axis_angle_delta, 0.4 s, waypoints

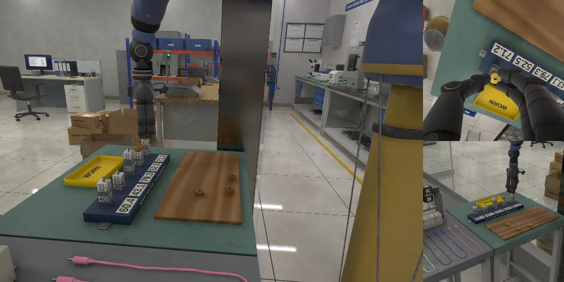R -265 -955 122, 0 0 -100, 98 22 0, 11, tips 0 -17 177, 15 17 178, -15 17 178. Base. Camera 629 -837 373, -94 12 -31, 12 99 3

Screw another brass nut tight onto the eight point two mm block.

position: 0.0 0.2 0.0; rotation: -0.01 0.00 -1.00 45.2; gripper: 0.0; thumb: 0.0 1.3 -0.6; index: 0.0 -0.9 -0.4; middle: 0.0 -1.2 -0.5
base: 0.0 0.0 0.0
